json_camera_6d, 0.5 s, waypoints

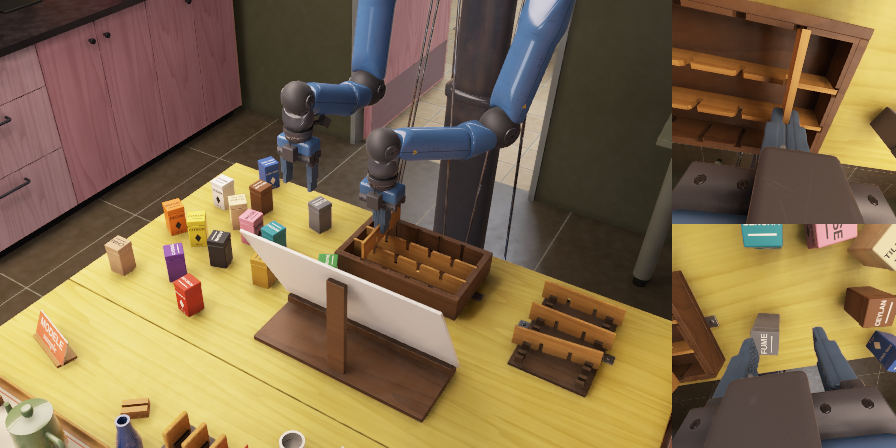R -88 -106 1692, -1 80 59, -84 -33 43, 62. L 108 4 1626, 3 78 62, -84 -32 44, 5. Base. Camera 1074, 0 -80 -60
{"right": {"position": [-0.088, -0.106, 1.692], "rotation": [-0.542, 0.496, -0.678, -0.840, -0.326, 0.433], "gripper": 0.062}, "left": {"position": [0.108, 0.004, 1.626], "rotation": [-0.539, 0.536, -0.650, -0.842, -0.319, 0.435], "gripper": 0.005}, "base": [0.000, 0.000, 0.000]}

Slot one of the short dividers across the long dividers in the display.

{"right": {"position": [-0.088, -0.106, 1.692], "rotation": [-0.542, 0.496, -0.678, -0.840, -0.326, 0.433], "gripper": 0.062}, "left": {"position": [0.107, 0.019, 1.635], "rotation": [-0.539, 0.531, -0.654, -0.842, -0.320, 0.435], "gripper": 0.000}, "base": [0.000, 0.000, 0.000]}
